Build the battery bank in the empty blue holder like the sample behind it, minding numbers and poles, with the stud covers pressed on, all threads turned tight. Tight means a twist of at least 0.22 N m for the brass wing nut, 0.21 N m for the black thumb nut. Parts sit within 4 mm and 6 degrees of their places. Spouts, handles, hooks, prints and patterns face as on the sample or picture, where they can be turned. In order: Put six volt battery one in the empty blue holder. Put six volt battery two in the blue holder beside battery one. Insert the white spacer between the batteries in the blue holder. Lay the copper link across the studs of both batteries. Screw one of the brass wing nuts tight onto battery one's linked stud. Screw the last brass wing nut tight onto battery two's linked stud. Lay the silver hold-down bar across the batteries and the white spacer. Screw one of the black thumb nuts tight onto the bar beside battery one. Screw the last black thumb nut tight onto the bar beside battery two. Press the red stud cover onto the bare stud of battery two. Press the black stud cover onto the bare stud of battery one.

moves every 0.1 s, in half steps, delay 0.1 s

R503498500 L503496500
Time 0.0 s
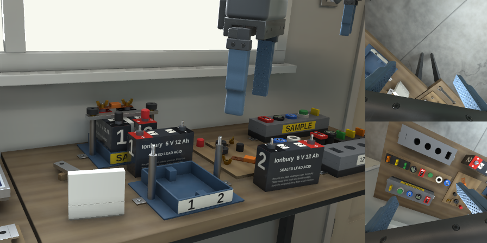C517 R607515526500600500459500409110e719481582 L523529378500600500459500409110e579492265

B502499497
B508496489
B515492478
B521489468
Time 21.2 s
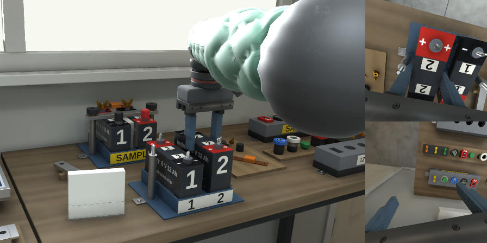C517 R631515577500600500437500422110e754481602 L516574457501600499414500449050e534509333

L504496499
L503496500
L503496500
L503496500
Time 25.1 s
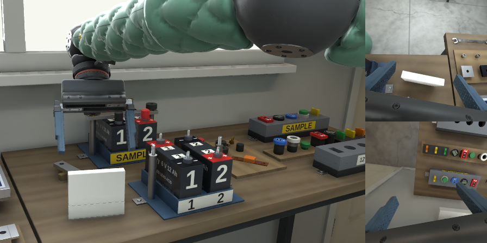C517 R632516577500600500437500422110e754481602 L468566422520577439405500469110e530495354

hold
hold
L503508500
L501522499
L501530499
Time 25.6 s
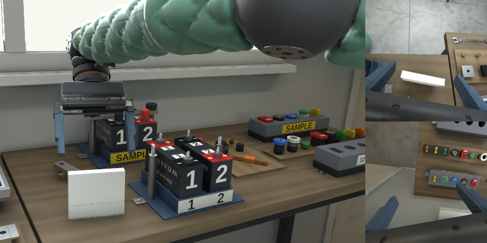C517 R632515577500600500437500422110e754481602 L468568422520577439405500469110e530496354

L501532499
L501526499
L503518500
L504510499
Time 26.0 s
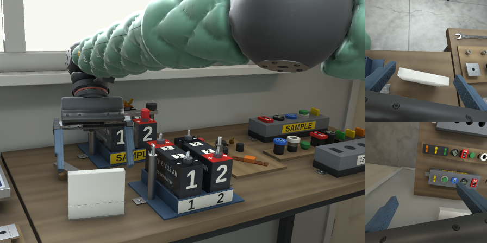C517 R631516577500600500437500422110e754481602 L467574421520577439405500469110e529499355

hold
hold
L503494500500500500487
hold
hold
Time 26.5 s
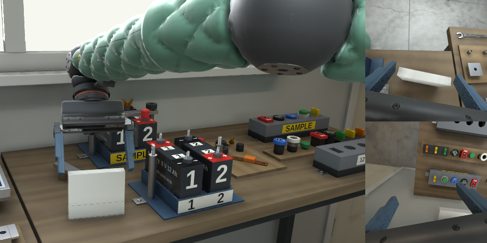C517 R632515577500600500437500422110e754481602 L468576421520577439405500469110e529500355

hold
hold
L503496500500500500497
hold
hold
hold
L501496499
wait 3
L504478499e498492518
L504458499
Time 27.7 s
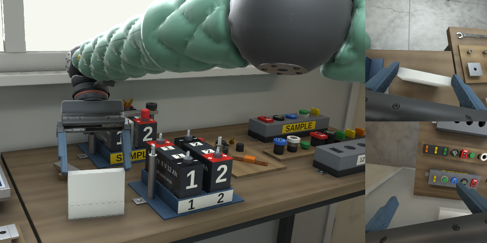C517 R632516577500600500437500422110e754481602 L468575421520576439405500469099e529499355

L508430503500506500500
L514408509500514500500e506452514
L530398519499528501500e511434511
L545404531499542501500e513436510
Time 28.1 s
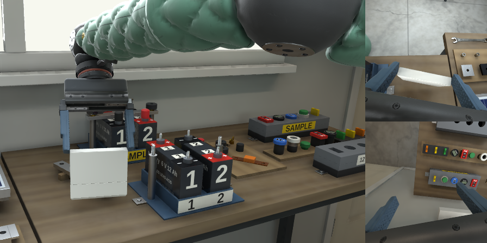C517 R631515577500600500437500422110e754481602 L469563422517577438403500474099e531493353

L562422543500556500500e513448504
L570440551500566500500e511458500
L577458556499576499500e510468499
L582470560499580499500e508472500
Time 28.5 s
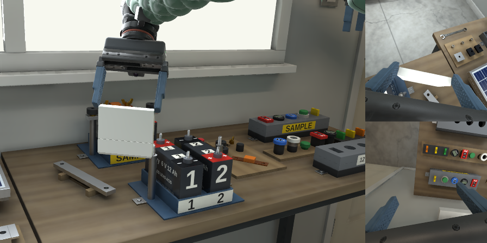C517 R632515577500600500437500422110e754481602 L481546431491577436401499514099e534480350

L586478564500582500500e508476500
L586480567500580500500e507480501
L577500561499572499500e501492504
L563520550500560497500e497502508
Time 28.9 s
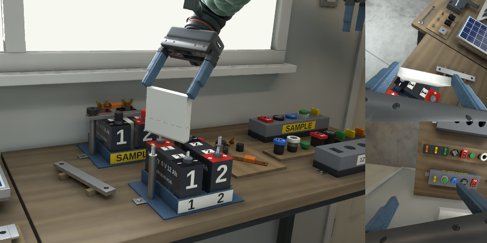C517 R632516577500600500437500422110e754481602 L498541445456576452426500568099e537474347

L537532528501536499500
L516534510
L503520500
hold
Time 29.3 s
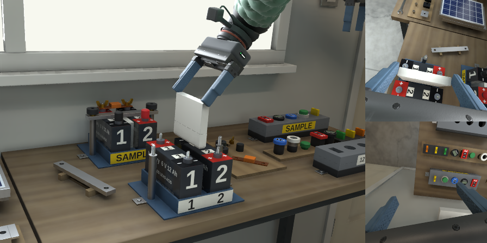C517 R632516577500600500437500422110e754481602 L507547452444576467449500586099e537475347

L500496497
hold
hold
L501498499
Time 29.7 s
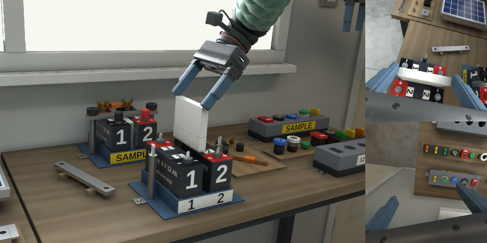C517 R632516577500600500437500422110e754481602 L507548452445576467448500586099e537475347

hold
L500500497
hold
hold
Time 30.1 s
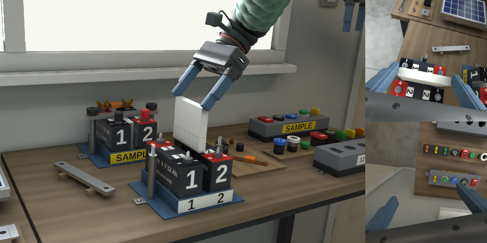C517 R632516577500600500437500422110e754481602 L507548452445576467448500586099e537476347

hold
L501500499
L501506499
L501512499500502500500
L501518499
L501522499
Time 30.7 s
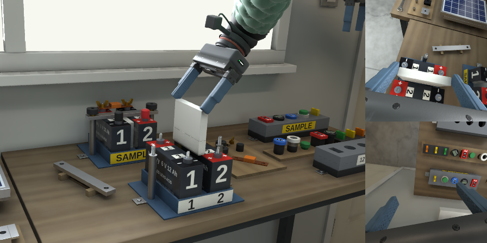C517 R632516577500600500437500422110e754481602 L507550452445576467449500586099e536476347

L501528499
L503540497
L503552497e490516524
L501558499
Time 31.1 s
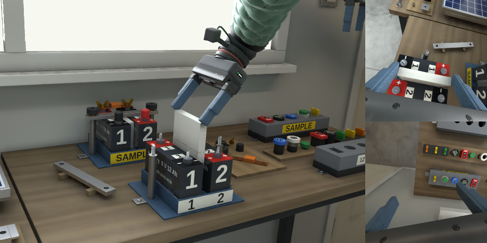C517 R632516577500600500437500422110e754481602 L507557452445576467449500586099e535479348

L501554499
L501546499
L501536499
L501524499
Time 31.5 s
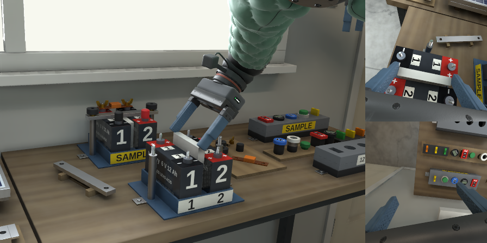C517 R632516577500600500437500422110e754481602 L507570452445576467449500586099e533484351

L503514497
L501508499
L501504499
L501502499
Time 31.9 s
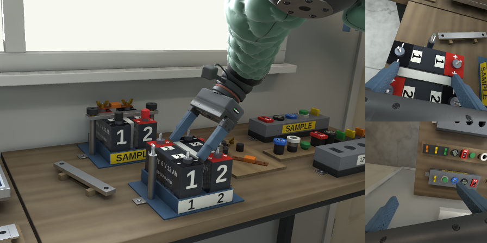C517 R632516577500600500437500422110e754481602 L507574452445576467449500586099e533486352

hold
hold
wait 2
L501496499500500500508
hold
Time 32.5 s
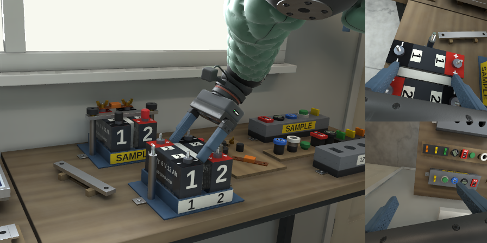C517 R632516577500600500437500422110e754481602 L507574452445576467449500586099e532486352

hold
hold
L501496499
L501484499
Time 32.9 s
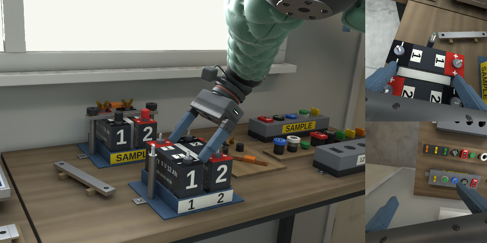C517 R632516577500600500437500422110e754481602 L507574452445576467449500586107e532486352

L504466501501498499500
L517446514504492493500e503476517
L534438531509486489460
L556462554514476480460
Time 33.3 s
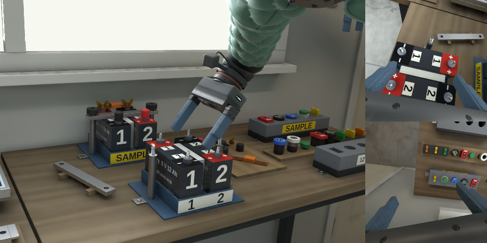C517 R632515577500600500437500422110e754481602 L509566454448579467446500584107e533483352

L575494573520468475460e485512568
L580518581523466472460e484520572
L582526582526466472477e486526565
L580528581528464475500e487532558
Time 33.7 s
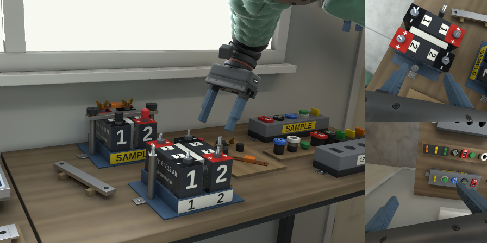C517 R632516577500600500437500422110e754481602 L524566470471591470428500570061e531483362

L580526584531464478500e487536552
L577526584533464479500e488538545
L577530584534466480500e490542544
L563542570528472486500e490546538
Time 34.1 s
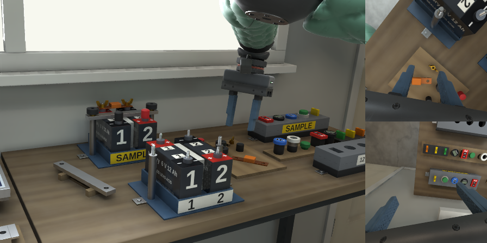C517 R632516577500600500437500422110e754481602 L541572488492599487413500548044e529489372

L548554554523478489500e491546537
L524550527513488493500
L510538507
L501518499503500500500
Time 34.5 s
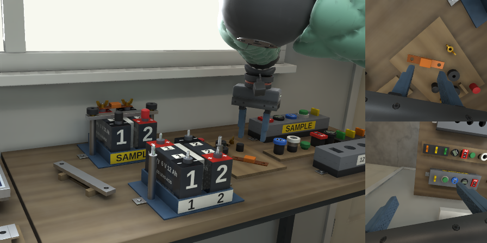C517 R632516577500600500437500422110e754481602 L549582498500600499407501536044e528496377

hold
hold
hold
hold
hold
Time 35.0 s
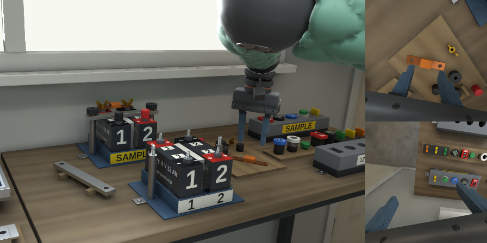C517 R632516577500600500437500422110e754481602 L549584498500600500407500537044e527498377

hold
L499498496
hold
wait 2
L501512499500500500496
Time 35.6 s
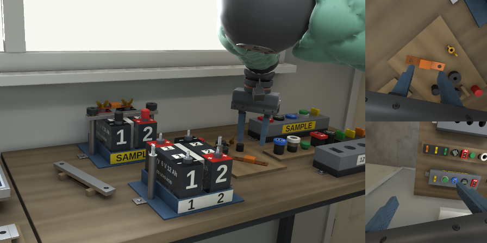C517 R632516577500600500437500422110e754481602 L549584498500600500407500537044e527498377

L501526499
L503540497
L500544497
L500536497e497520514
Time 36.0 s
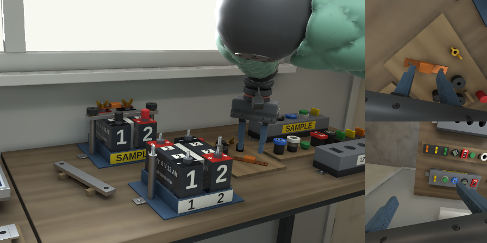C517 R632516577500600500437500422110e754481602 L549591498500600499407500537040e527501378

L501520499
L503508497
hold
hold
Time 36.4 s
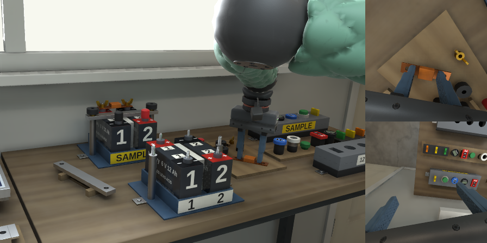C517 R632516577500600500437500422110e754481602 L549595498500600499407500536040e527503379

L499496499500500500460
hold
hold
L503498497
hold
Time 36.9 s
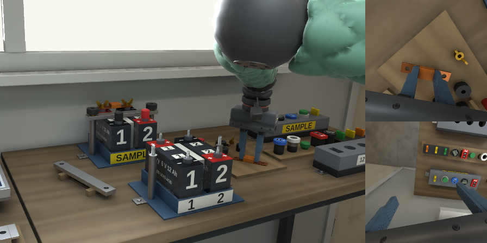C517 R632516577500600500437500422110e754481602 L549595498500600499407500536027e527503379

hold
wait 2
L500482497
L497462497501498501500
L492434491501494501500e503476489
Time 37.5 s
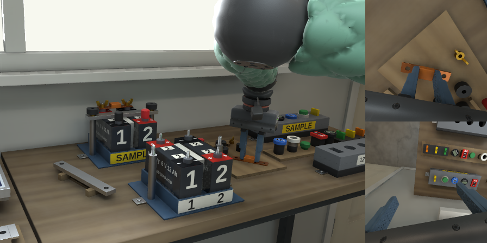C517 R632516577500600500437500422110e754481602 L549594498500600499407500536027e527503379

L482414484500490500500e504466479
L462408470500478500500e506466463
L442420456499468499500e506476452
L424440446499460499500e506486443
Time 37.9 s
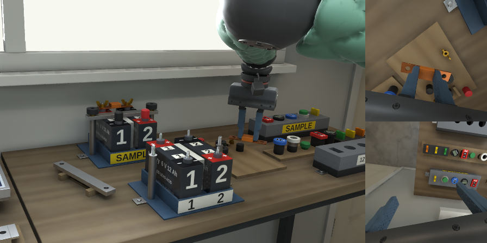C517 R632516577500600500437500422110e754481602 L545578495499600500404499528027e528495372

L414456439500454500500e506496443
L413468437500452500500e506502446
L410472434500452500500e507502451
L410474434500450500500e509500452
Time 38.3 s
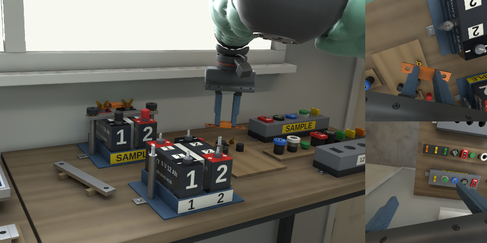C517 R632516577500600500437500422110e754481602 L525568481501600500400501491027e530493354

L413474437500452500500
L417474442499454501500
L427480449499460501500
L449494463499472501500e501504490
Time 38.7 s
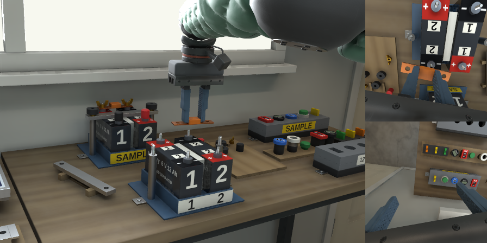C517 R632515577500600500437500422110e754481602 L508563470501600500408501461027e532493346

L476510481500486500500e499504501
L493510493
hold
hold
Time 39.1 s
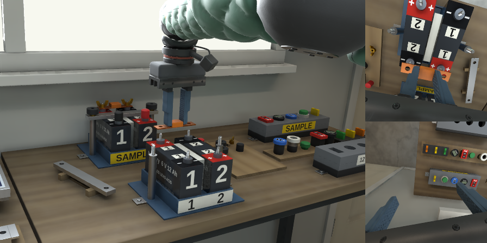C517 R632516577500600500437500422110e754481602 L501564464501600500414501448027e533494342

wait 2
L503496500
L504496501
hold
L503496500
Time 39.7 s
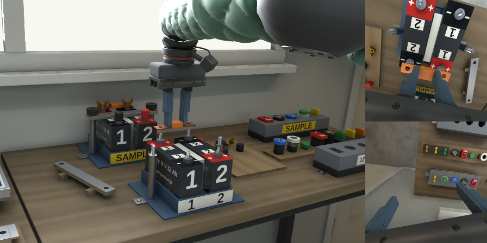C517 R632515577500600500437500422110e754481602 L501564464501600500414501448027e533494342

hold
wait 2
L501500499
L503504497
L503506497
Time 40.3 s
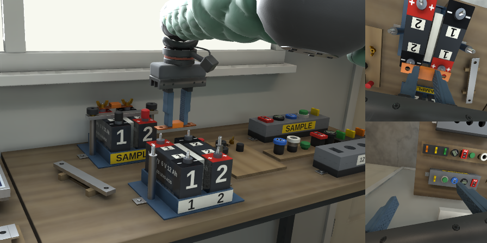C517 R632516577500600500437500422110e754481602 L501565465501600500414501448027e533494343

L503506500
L503506500
L501506499
L501508499
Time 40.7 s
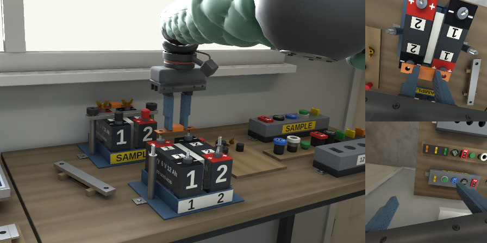C517 R632516577500600500437500422110e754481602 L501567465501600500414501448027e533495343

L503508497
L504506499
L501506499
L501506499
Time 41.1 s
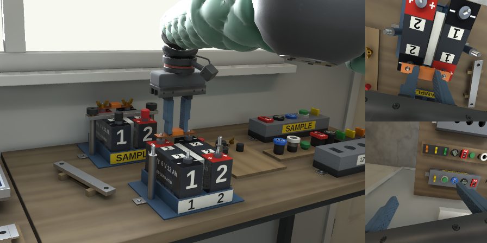C517 R632515577500600500437500422110e754481602 L501569465501600500414501448027e533496343

L501504499
L503502500
hold
hold
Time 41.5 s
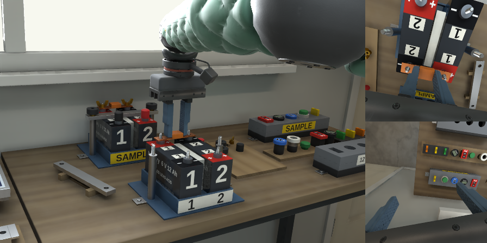C517 R632516577500600500437500422110e754481602 L501571465501600500414501448027e532497343

L501496499
hold
hold
L501498499500498500510
L501498499500498500507
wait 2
L503488500
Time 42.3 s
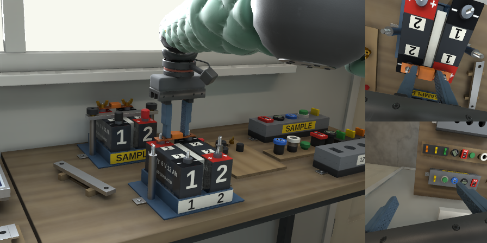C517 R632516577500600500437500422110e754481602 L501571464501600500415501448034e532497343

L503472500
L513456507500486500514e498480518
L528444520500460500500e498472527
L545458534499436501500e496474538
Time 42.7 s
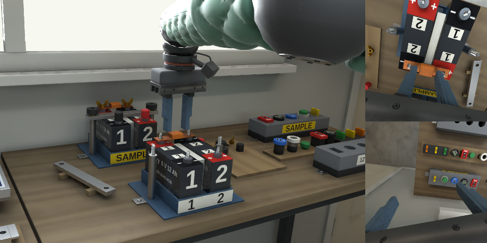C517 R632516577500600500437500422110e754481602 L502566465501600500417501444034e533495343

L555496544499418501500e491486548
L562524551500408500500e488494557
L562538551501406501500e488498559
L561540550501406501500e488500562
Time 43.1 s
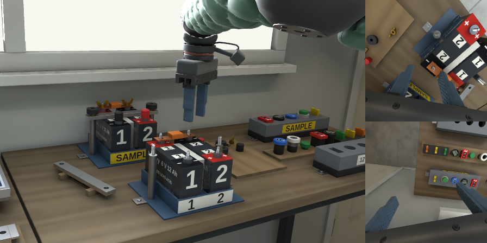C517 R632515577500600500437500422110e754481602 L513564474501600500460500408048e532490350

L562540548500408500500e488504565
L563540547500406500500e490504569
L559544546500410500500e491506571
L554548543501420501500e493508566
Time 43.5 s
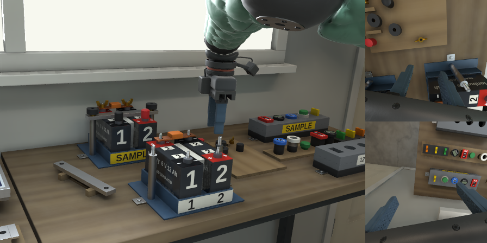C517 R632516577500600500437500422110e754481602 L526573485500600499528499404048e530489362

L539548528503440500500e494512554
L518540513501468499500e494518534
L506526500e494522523
hold
